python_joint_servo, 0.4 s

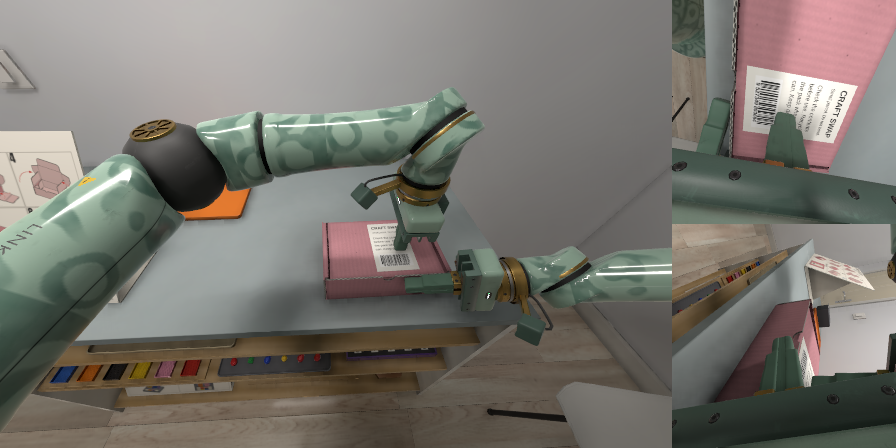R joints -46 125 27 124 25 36 -65, 427 -114 61, 6 95 -30, 1 30 96, 0. L joints 111 -5 -87 78 -126 113 -39, 495 -98 90, 6 0 -100, 99 8 6, 0. Torso joints 193. Base. Head 3 44. Camera 216 4 408, 71 4 -70, 6 -100 0
right.servo_j([-0.806, 2.174, 0.467, 2.171, 0.431, 0.627, -1.129])
right.gripper.move(0.000)
left.servo_j([1.933, -0.089, -1.521, 1.367, -2.200, 1.981, -0.682])
left.gripper.move(0.000)
torso.move(0.193)
base.move(0.000, 0.000, 0.000)
head.move(0.057, 0.775)

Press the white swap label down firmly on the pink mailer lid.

right.servo_j([-0.807, 2.174, 0.467, 2.171, 0.431, 0.628, -1.129])
left.servo_j([1.900, -0.137, -1.514, 1.236, -2.213, 1.981, -0.733])
